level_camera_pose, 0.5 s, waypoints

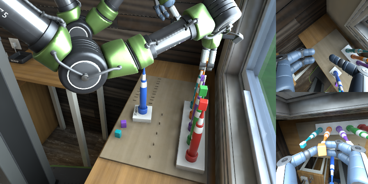R 229 347 628, 8 98 20, -25 21 -94, 13, tips 0 -15 129, 12 15 130, -12 15 130. L 127 275 843, 29 90 34, 52 15 -84, 33, tips 0 25 129, 12 -25 130, -12 -25 131. Base. Camera 623, 1 60 80, 100 -1 0
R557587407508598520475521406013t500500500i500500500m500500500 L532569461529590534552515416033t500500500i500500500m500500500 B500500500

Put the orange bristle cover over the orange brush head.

R556589408520598498477503403000t500505497i500496498m500495498
